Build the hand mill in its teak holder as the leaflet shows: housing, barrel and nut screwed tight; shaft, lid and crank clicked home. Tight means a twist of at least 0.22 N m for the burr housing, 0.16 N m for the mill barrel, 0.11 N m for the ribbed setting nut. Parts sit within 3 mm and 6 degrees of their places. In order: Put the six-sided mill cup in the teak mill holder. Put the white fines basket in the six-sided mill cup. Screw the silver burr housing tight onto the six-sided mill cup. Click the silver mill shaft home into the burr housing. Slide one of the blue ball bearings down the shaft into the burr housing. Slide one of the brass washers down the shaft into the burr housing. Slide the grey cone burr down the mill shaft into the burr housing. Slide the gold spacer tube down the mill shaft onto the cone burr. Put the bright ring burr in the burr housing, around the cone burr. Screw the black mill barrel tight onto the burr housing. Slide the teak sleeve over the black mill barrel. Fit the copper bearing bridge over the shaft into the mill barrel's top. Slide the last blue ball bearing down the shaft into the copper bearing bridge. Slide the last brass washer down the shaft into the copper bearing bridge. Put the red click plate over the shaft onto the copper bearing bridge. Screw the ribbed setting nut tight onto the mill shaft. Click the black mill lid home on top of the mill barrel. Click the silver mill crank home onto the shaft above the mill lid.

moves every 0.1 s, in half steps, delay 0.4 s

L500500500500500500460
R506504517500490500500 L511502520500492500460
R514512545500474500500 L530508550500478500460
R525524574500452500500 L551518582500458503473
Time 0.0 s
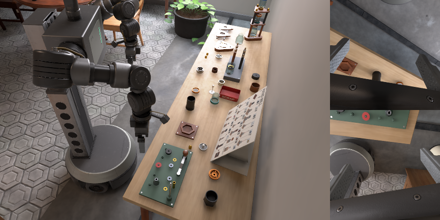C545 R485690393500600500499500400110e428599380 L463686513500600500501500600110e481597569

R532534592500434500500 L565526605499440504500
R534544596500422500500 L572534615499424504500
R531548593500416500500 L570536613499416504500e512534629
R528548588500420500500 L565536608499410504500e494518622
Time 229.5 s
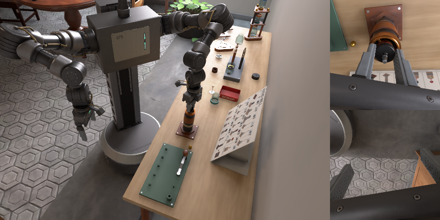C545 R421709420500600500491500400110e368611437 L541722470500600500569500572030e568617514

hold
L500500500500500500500
hold
L500500500500496500500
L500500500500476500500
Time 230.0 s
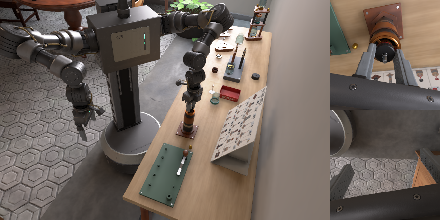C545 R421709420500600500491500400110e368611437 L541722470500600500569500572030e568617514

L500500500500452500500e503504500
L500500500500420500500
L500500500500394500500
L500500500500378500500
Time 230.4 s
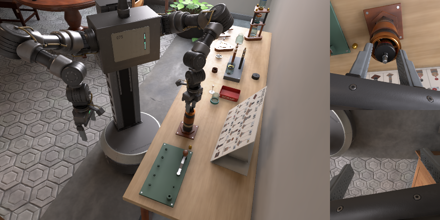C545 R421709420500600500491500400110e368611437 L541722470500600500568500574040e568618514

L500500500500376500500e513520501
L500500500500378500500
L500500500500378500500
L500500500500378500500e508516500
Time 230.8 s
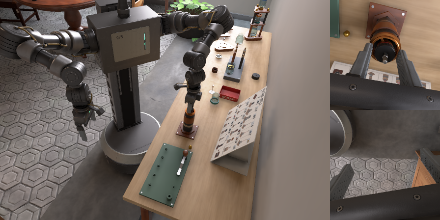C545 R421709420500600500491500400110e368611437 L541722470500600500516500599040e570621514

L501500499500378500500
L501500499500378500500
L501500501500380500500
L501500501501400499500
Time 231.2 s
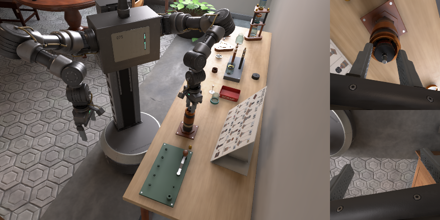C545 R421709420500600500491500400110e368611438 L541723470500600500438500578040e573624515

L500500500501424499483
L499500499500460500500
L500500500499484499500
hold
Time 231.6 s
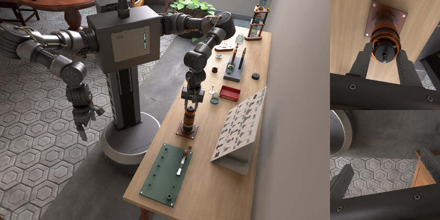C545 R421709420500600500491500400110e368611437 L542722470500600500400500508040e575628515

L500500500500504500500
L500500500500524500492
L500500500500552500500e493486499
L499500501500586500500
